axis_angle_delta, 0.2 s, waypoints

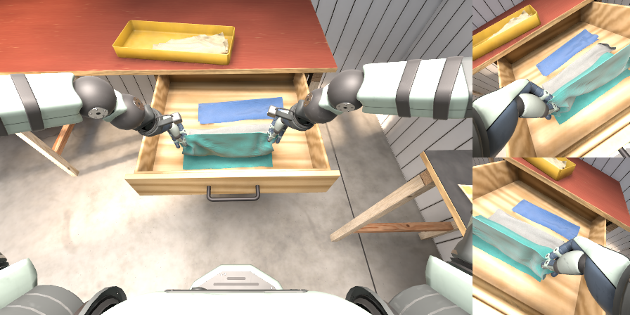R 505 -97 858, -23 39 -89, 96 -5 -27, 0, tips 15 39 105, 19 45 106, 4 34 103, -10 39 102. L 491 142 856, -24 -38 -89, -96 -3 27, 0, tips 12 -41 104, 19 -43 106, 3 -40 106, -11 -38 102. Base. Head 0 58. Camera 124 0 1369, 53 0 -85, 0 -100 0

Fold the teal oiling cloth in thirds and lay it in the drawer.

right position: -1.2 -0.1 -0.4; rotation: 0.22 0.95 0.23 2.2; gripper: 0.0; thumb: 0.4 3.9 -2.7; index: -0.5 -2.9 -1.7; middle: 0.1 -0.8 -0.5; ring: 0.0 0.1 0.0
left position: -1.3 0.0 -0.3; rotation: -0.01 1.00 0.00 2.1; thumb: 0.7 -3.6 -2.6; index: -0.4 2.6 -1.5; middle: 0.1 1.4 -0.8; ring: 0.0 0.0 0.0
base: 0.0 0.0 0.0
